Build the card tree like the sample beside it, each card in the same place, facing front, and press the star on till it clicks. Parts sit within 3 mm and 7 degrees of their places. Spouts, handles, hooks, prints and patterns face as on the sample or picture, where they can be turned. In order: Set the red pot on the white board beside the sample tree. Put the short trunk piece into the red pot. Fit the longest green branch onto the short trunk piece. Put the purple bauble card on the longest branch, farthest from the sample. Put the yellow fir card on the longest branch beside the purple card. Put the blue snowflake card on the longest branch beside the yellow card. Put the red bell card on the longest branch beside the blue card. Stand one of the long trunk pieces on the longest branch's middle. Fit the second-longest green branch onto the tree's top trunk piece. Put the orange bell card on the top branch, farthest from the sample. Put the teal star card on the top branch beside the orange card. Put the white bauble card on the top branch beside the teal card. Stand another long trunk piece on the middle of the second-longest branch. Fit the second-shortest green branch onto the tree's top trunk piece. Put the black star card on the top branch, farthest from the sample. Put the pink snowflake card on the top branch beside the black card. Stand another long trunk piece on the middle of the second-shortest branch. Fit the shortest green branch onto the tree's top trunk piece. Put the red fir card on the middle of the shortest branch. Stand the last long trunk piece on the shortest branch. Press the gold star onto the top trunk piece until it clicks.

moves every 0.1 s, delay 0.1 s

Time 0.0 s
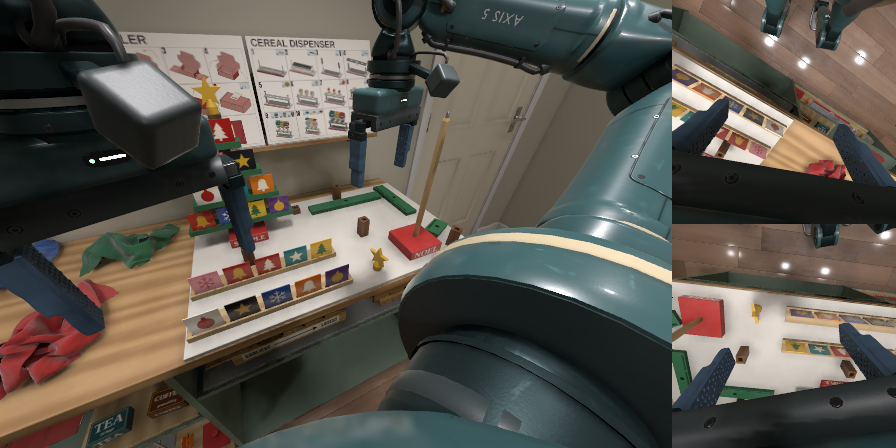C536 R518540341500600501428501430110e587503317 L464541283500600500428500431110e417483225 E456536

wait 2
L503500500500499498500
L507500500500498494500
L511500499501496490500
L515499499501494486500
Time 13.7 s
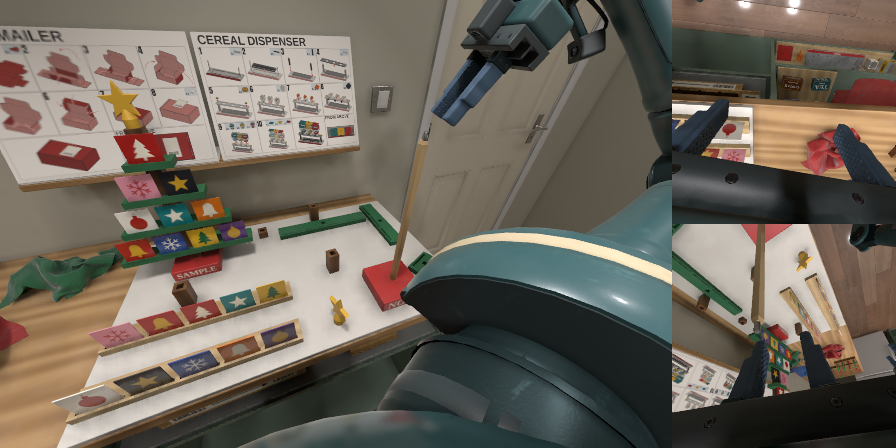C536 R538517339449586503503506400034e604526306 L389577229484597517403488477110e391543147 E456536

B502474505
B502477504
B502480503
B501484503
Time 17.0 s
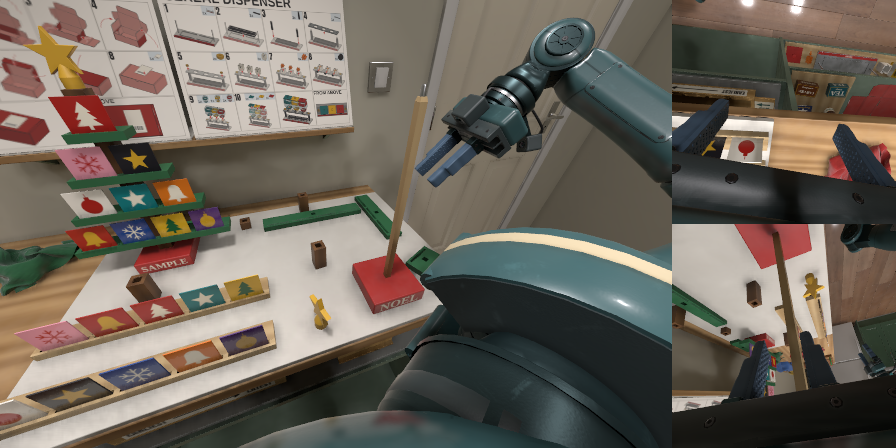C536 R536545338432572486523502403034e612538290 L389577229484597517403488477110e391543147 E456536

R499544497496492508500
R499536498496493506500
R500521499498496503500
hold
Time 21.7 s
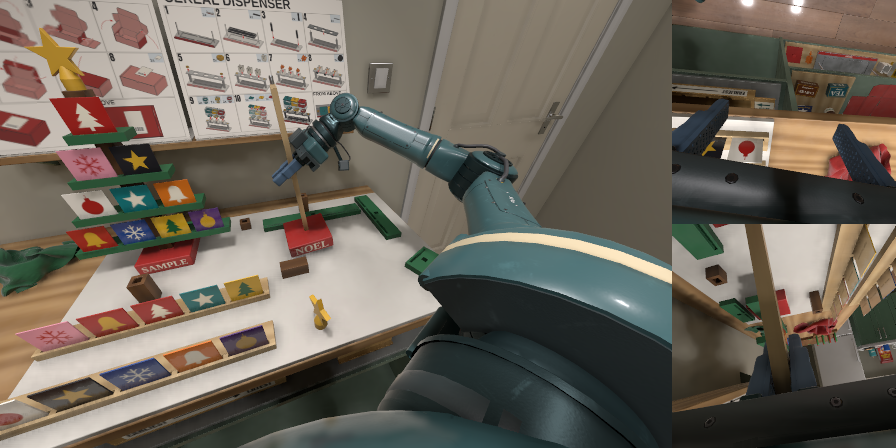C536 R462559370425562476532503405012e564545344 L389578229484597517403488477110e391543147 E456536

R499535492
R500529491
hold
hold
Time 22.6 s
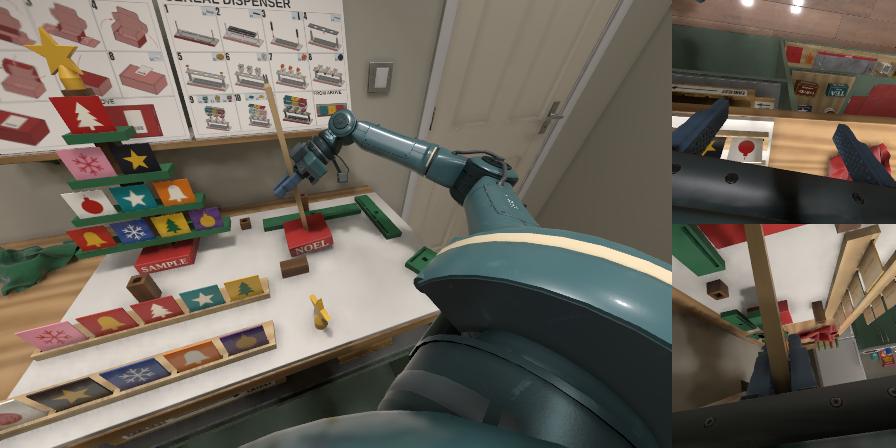C536 R462563369425562476532503405012e565546344 L389577229484597517403488477110e391543147 E456536

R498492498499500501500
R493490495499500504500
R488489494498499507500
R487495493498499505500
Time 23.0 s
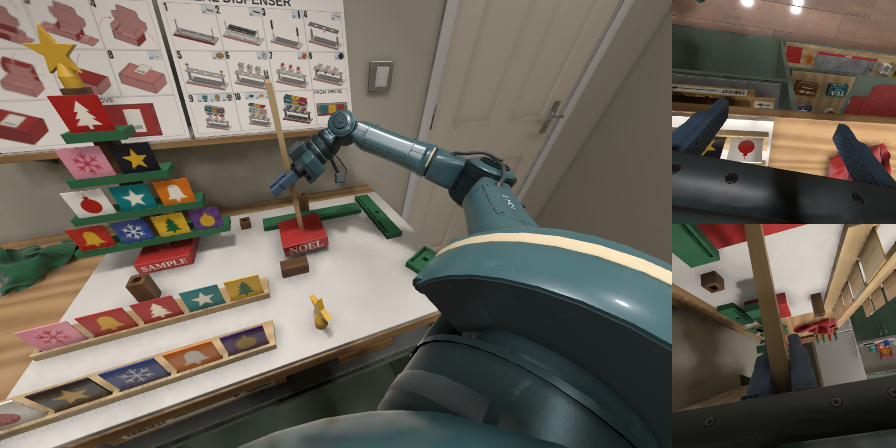C536 R459561368422557475532502405012e565546343 L389577229484597517403488477110e391543147 E456536

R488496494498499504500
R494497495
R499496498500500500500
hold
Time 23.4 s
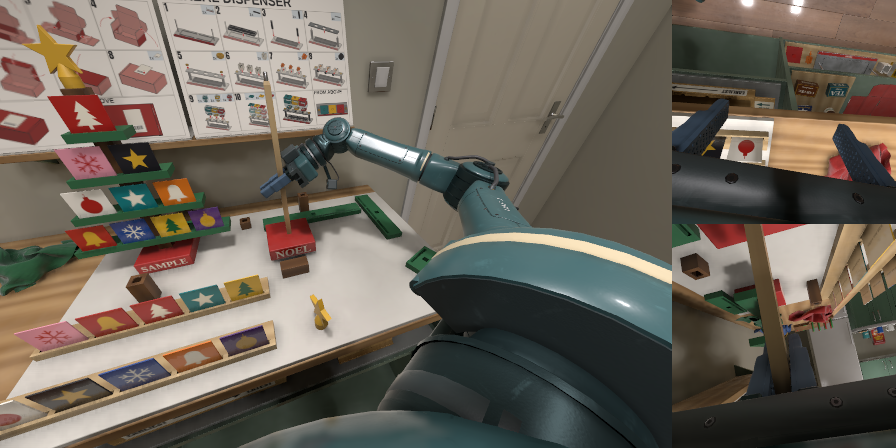C536 R455561366419551472534501406012e563548344 L389577229484597517403488477110e391543147 E456536

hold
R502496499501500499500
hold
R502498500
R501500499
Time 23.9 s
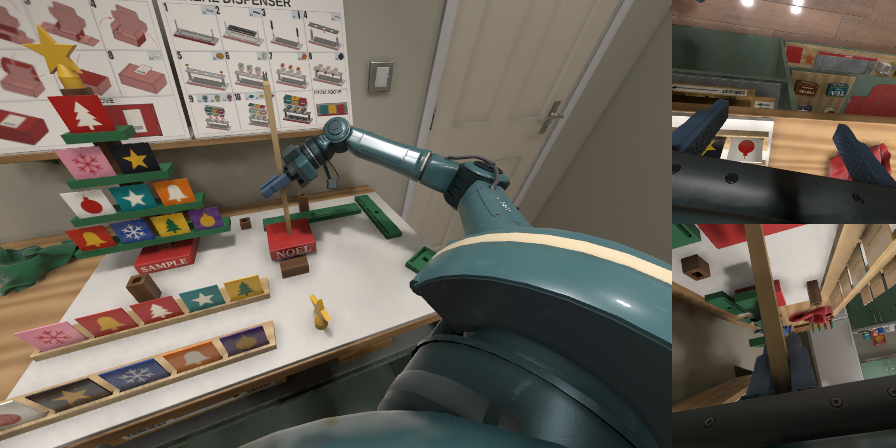C536 R455561366419552472533501406012e563548344 L389577229484597517403488477110e391543147 E456536

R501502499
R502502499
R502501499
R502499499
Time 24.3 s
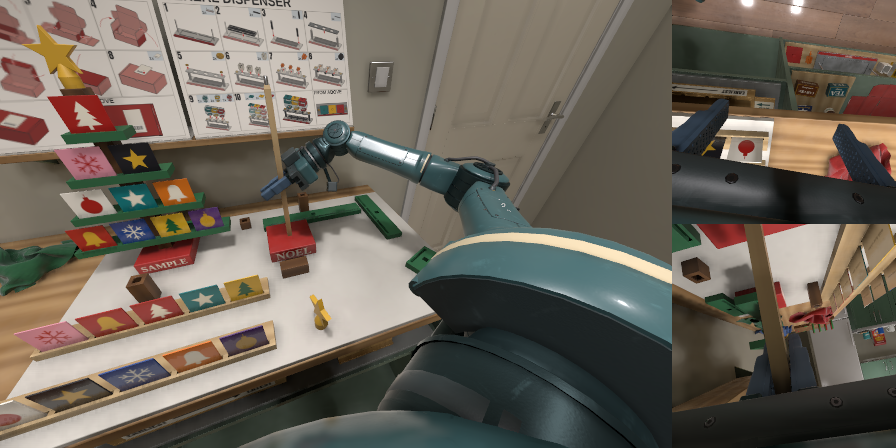C536 R455563366419551472533501406012e564549344 L389577229484597517403488477110e391543147 E456536

hold
hold
R500501499500500500516
hold
hold
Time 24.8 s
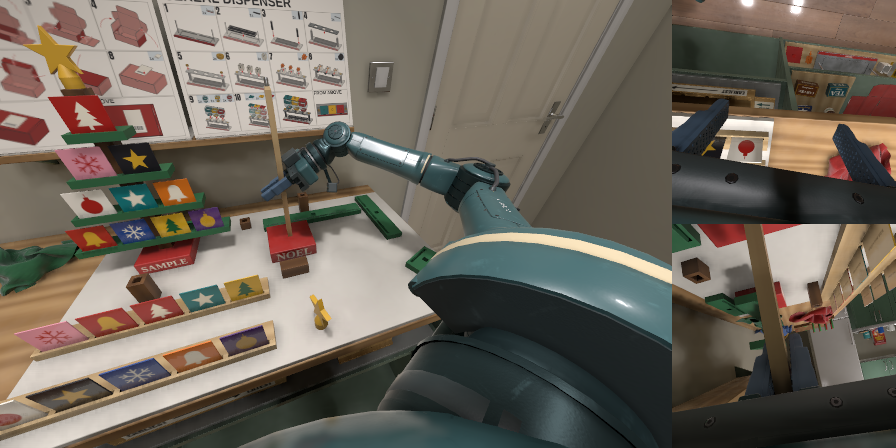C536 R455563366418551472533501406023e564549344 L389578229484597517403488477110e391543147 E456536

hold
hold
hold
R507497502
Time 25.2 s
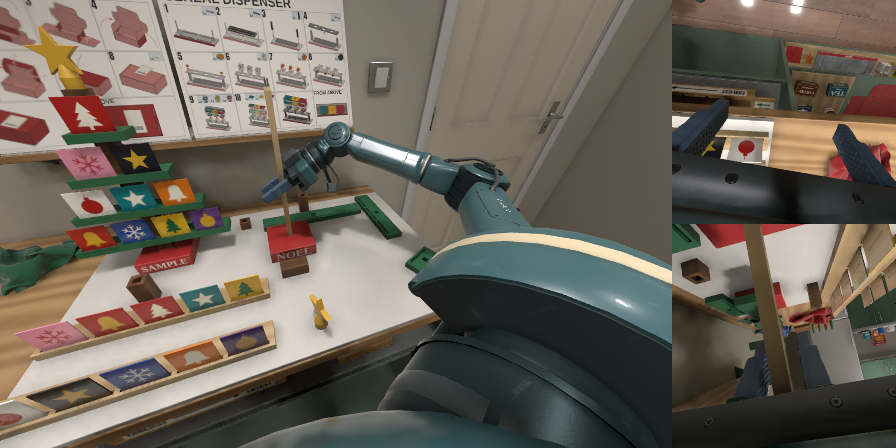C536 R455563366419551472533501406028e564549344 L389578229484597517403488477110e391543147 E456536

R519489506
R530481510
R537476513
R536480514500499500530e515490494
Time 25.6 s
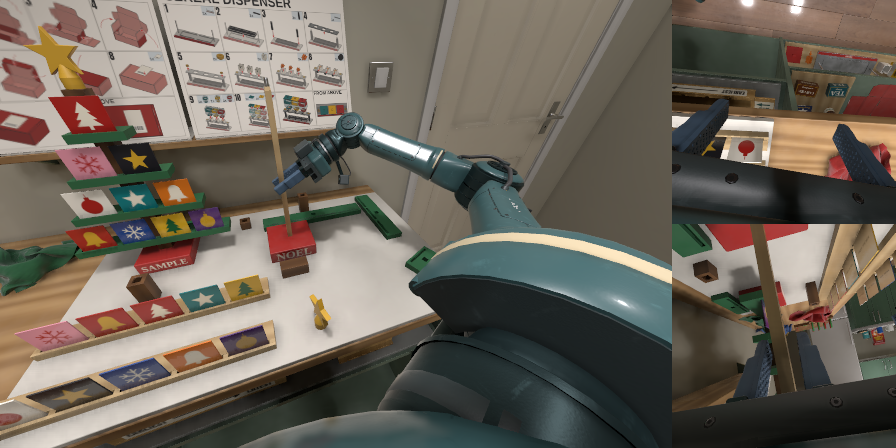C536 R466556370419551472533501406028e570546342 L389578229484597517403488477110e391543147 E456536

R528490515500498499500
R518506520
R510524528
R499537531500502499500
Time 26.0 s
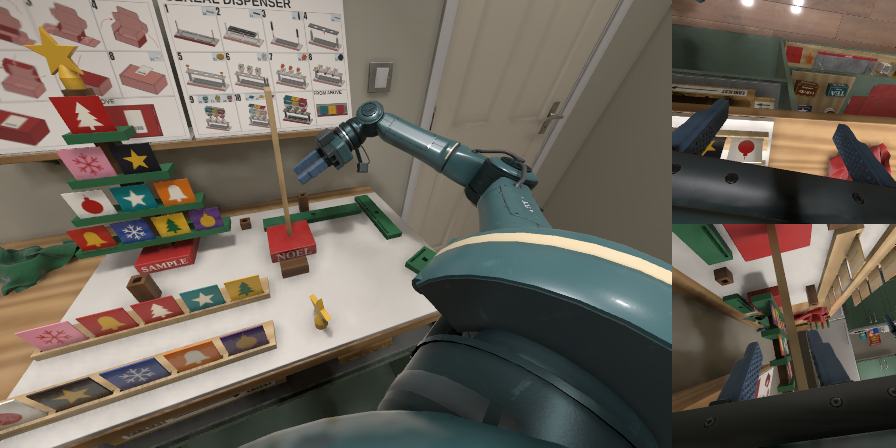C536 R475558379420552471535501406057e570546342 L389578229484597517403488477110e391543147 E456536

R486543529500506498500
R474543522500507497500
R465541517501508496500
R458537512502508495500e469507509
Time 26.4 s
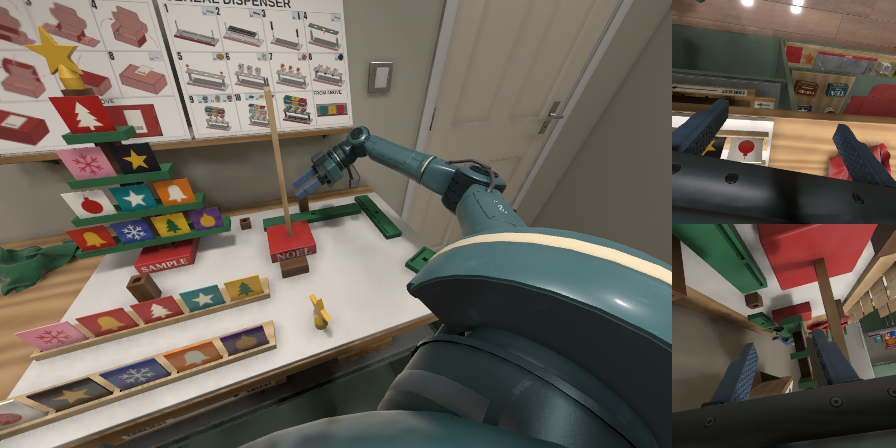C536 R467573388419554476528500404058e563550344 L389577229484597517403488477110e391543147 E456536

R454532507502507494500
R451527504502507492500
R450527502502506489500
R454523502502505488500
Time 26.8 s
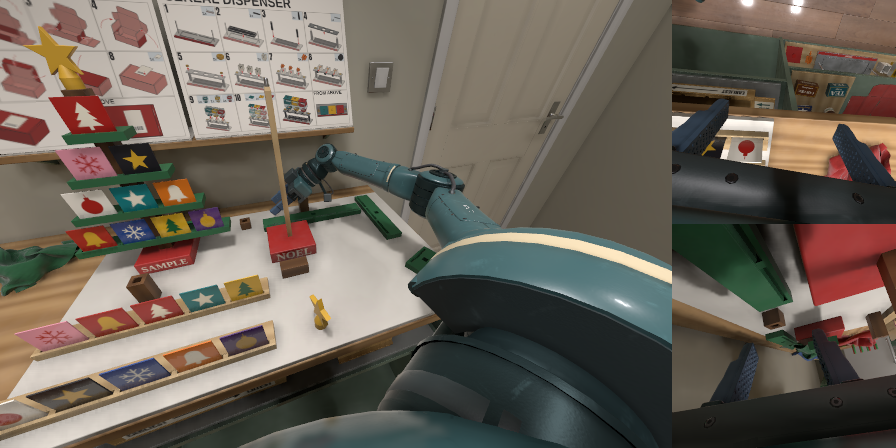C536 R445588391425565487517500402058e542553348 L389578229484597517403488477110e391543147 E456536

R460519501502503488500
R473512501501502490500
R487506500
hold
